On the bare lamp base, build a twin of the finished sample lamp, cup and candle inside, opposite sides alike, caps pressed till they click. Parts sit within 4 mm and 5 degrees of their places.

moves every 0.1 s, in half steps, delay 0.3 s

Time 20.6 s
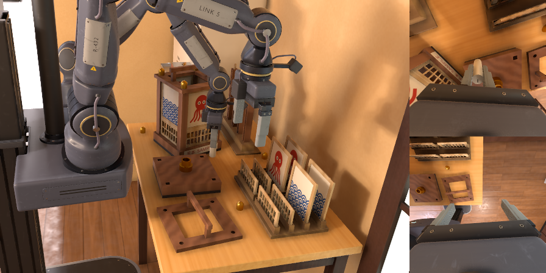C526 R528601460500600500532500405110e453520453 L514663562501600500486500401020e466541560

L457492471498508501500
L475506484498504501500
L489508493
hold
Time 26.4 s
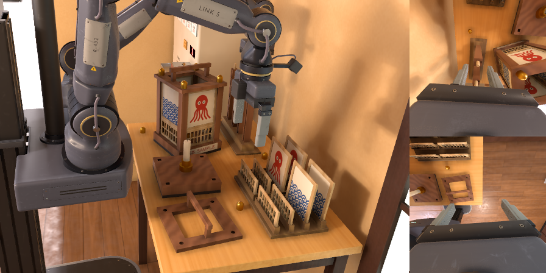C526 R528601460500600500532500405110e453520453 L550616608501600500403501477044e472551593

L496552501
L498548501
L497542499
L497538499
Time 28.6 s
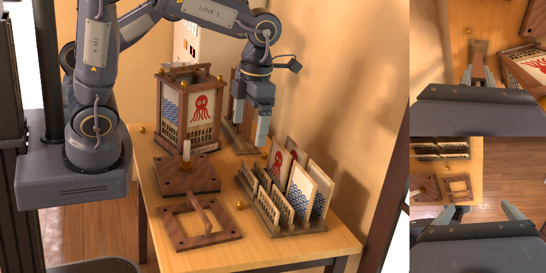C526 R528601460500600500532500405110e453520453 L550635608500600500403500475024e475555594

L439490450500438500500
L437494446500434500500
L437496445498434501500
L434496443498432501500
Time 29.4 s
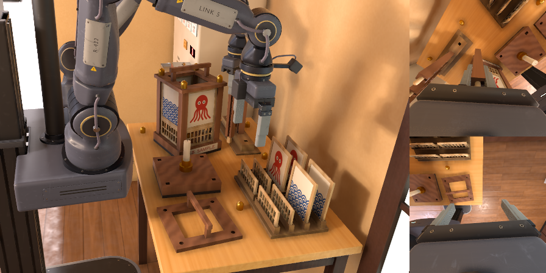C526 R528601460500600500532500405110e453520453 L530626591501600500444500417024e459534582

L441496449500438500500
L448498457500446500500
L460502468500458500500
L476512481500474500500
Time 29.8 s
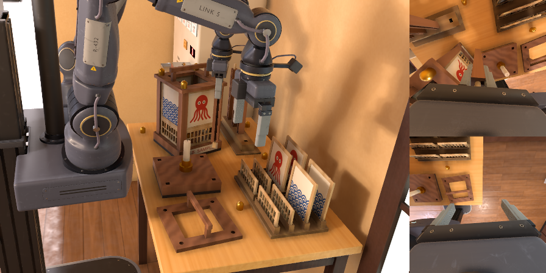C526 R528601460500600500532500405110e453520453 L516625579500600500493500400024e449526572

L487512494498488501500
L493506498
L498500501500500500500
L498498501
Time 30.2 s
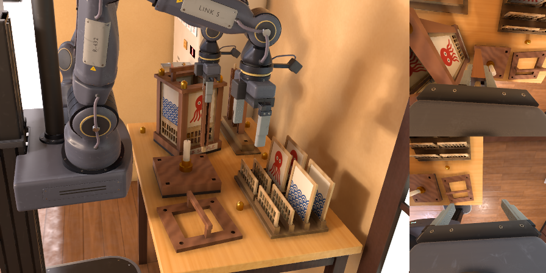C526 R528601460500600500532500405110e453520453 L508627571501600500524500403024e443523567

hold
L498504501
L499514503
L497520503
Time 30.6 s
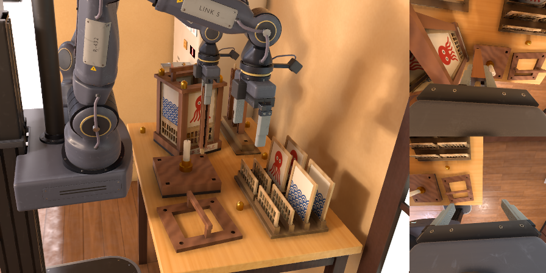C526 R528601460500600500532500405110e453520453 L507628571500600500526500403024e443524566

L496520501
L498520501
L498522501
L498522501
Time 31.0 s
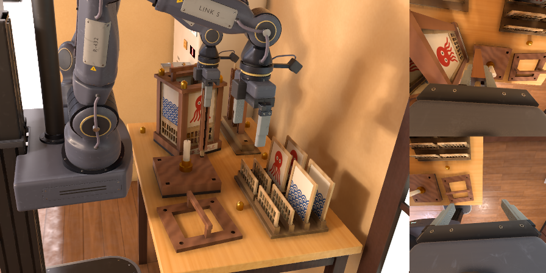C526 R528601460500600500532500405110e453520453 L507631571500600500526500403024e446525566

L498522501
L498516501
hold
hold
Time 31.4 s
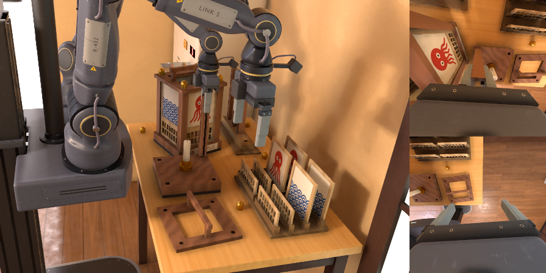C526 R528601460500600500532500405110e453520453 L508636571500600500526500403024e448526566

L496504501500500500520
hold
hold
hold
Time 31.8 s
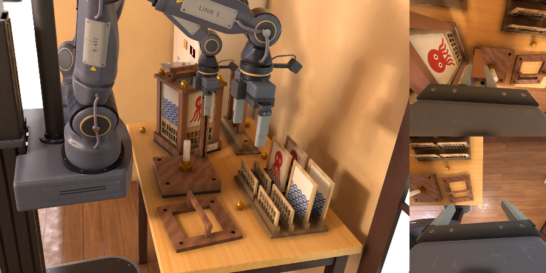C526 R528601460500600500532500405110e453520453 L508637571500600500526500403024e449527565

hold
hold
L498488501
L498472501
L498460501
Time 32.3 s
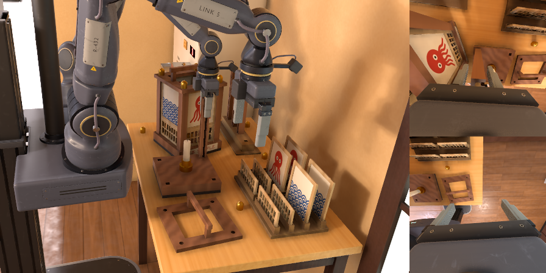C526 R528601460500600500532500405110e453520453 L507638571500600500526500403044e449527565

L498454501
L498448501
L496448501
L496448501e476488498
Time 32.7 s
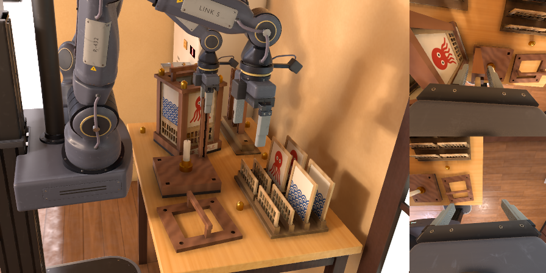C526 R528601460500600500532500405110e453520453 L508633571500600500526500403044e446525566

L499448503
L503446509
L514438527
L531448550
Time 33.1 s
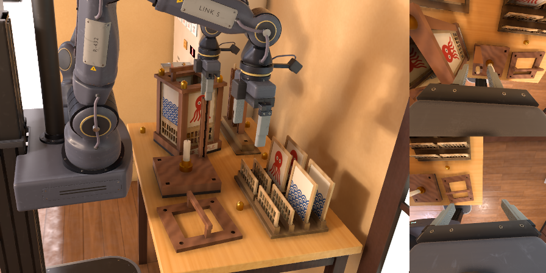C526 R528601460500600500532500405110e453520453 L507622571500600500526500403044e440522567

L549476576500502500500
L559500589
L563508596
L563508594
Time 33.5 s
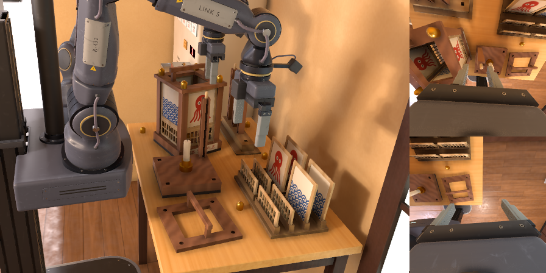C526 R528601460500600500532500405110e453520453 L512610577500600500526500403044e439521570

L560506593
L560506593502502499500
L560506593
L558508587
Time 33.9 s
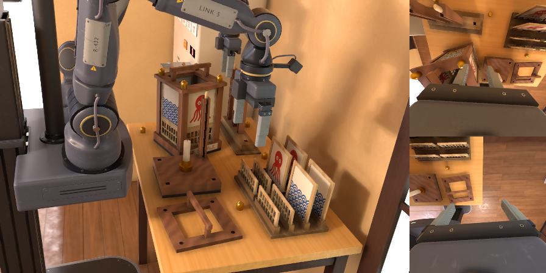C526 R528601460500600500532500405110e453520453 L526610597500600500525500403044e453529577

L549506576
L535510555499502498500
L520518531
L507516512
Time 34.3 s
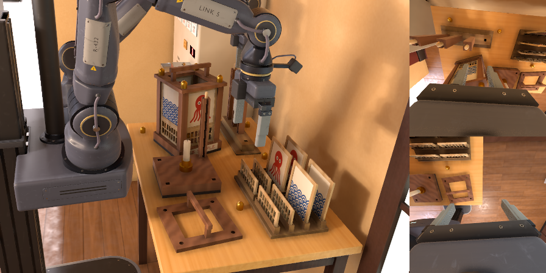C526 R528601460500600500532500405110e453519453 L540612617499600500524501403044e468543588

hold
L498500501
hold
hold
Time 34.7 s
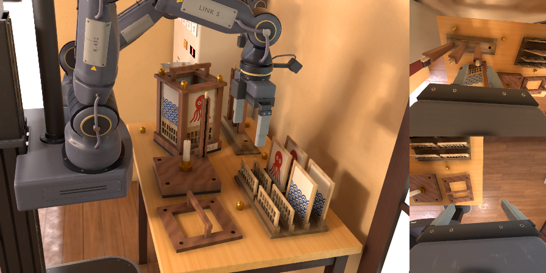C526 R528601460500600500532500405110e453519453 L545615625500600500523500403044e473553594

L498516501
L498532501502498499500
L498546501e510512492
L497552499500498500500e510514492
L498552501e508516499
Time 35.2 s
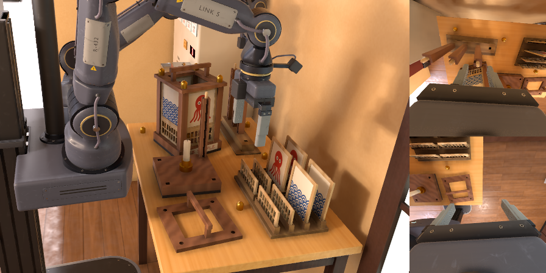C526 R528601460500600500532500405110e453519453 L546617625500600500523500403044e474553594

L498548501e509516501
L496542501e508514499
L496538501
L498528501
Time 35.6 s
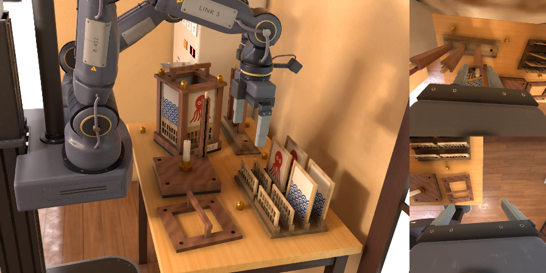C526 R528601460500600500532500405110e453520453 L546628625500600501525501403044e475555593

L499518498
L497508499
hold
hold
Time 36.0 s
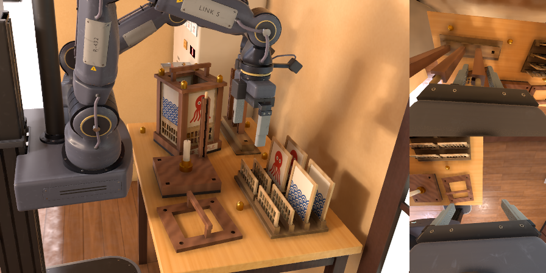C526 R528601460500600500532500405110e453520453 L546637625500600501524501403044e477558593

L498498501499500498460
L498500501499500498460
L497500499500500500460
L497498499
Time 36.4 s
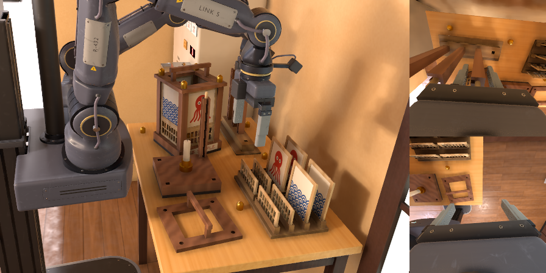C526 R528601460500600500532500405110e453520453 L546638625500600500524500403044e477558593

L498498501500500500463
hold
L496494501
L497478499
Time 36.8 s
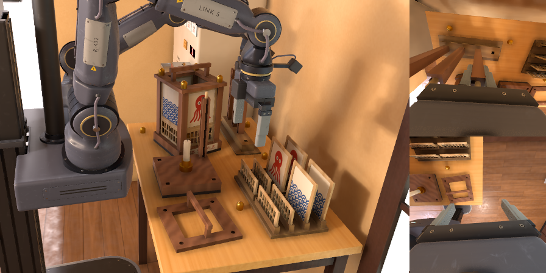C526 R528601460500600500532500405110e453520453 L546638625500600500524500403024e477558593

L497458497500502500500
L493444488500510500500
L488440473500524500500
L478454446500546500500
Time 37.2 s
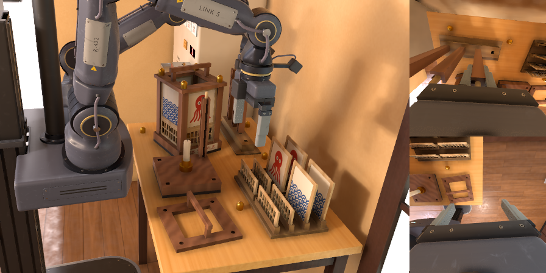C526 R528601460500600500532500405110e453520453 L546635625500600500524500403024e477557593

L470468426500564500500
L465474413500574500500
L464476415500574500500
L467476416500572500500
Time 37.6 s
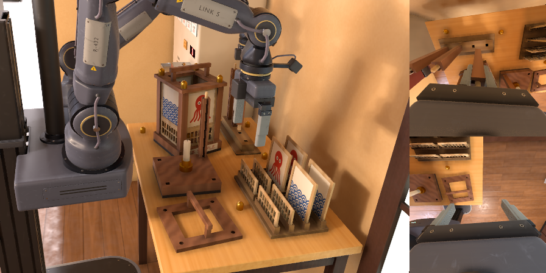C526 R528601460500600500532500405110e453520453 L542624616500600500498500400024e472549589

L466474414498572501500
L465474413499574503500e466468476
L467476416501574502500
L467476416500572500500
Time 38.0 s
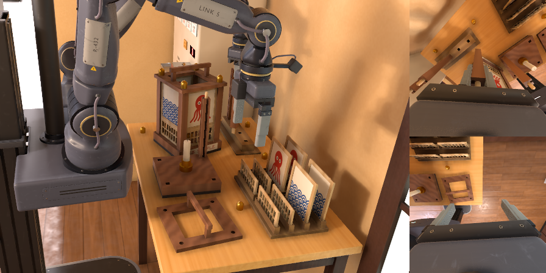C526 R528601460500600500532500405110e453520453 L535619597501600500445501417024e462537584

L465476417498572501500
L460476421498574501500
L456476429500572500500
L449474438500572500500
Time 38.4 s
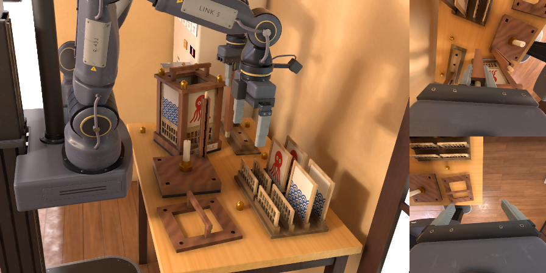C526 R528601460500600500532500405110e453520453 L527614576500600500406500466024e453529579

L440474443500574500500
L432476455500572500500
L423476465498572501500
L410476482499574503500e433476525
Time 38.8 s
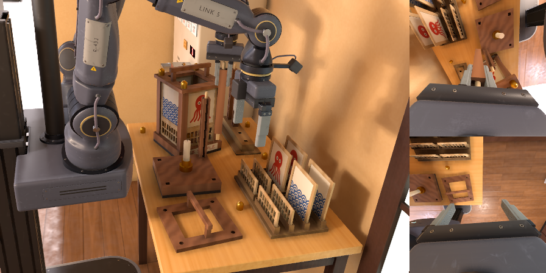C526 R528601460500600500532500405110e453520453 L518609563500600500401500515024e446525579

L397478498501572502500
L386488510500570500500
L385504519500568500500
L397540521501558502500
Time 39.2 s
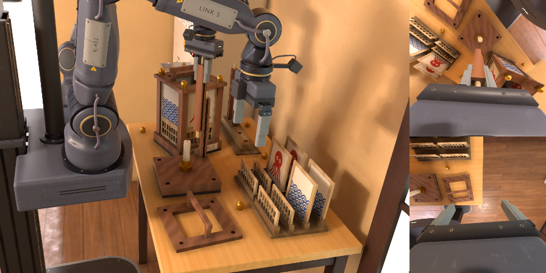C526 R528601460500600500532500405110e453520453 L500604557500600500425500566024e434520584

L419572517501546502500
L447586513499530503500
L470586507498516501500
L488564502
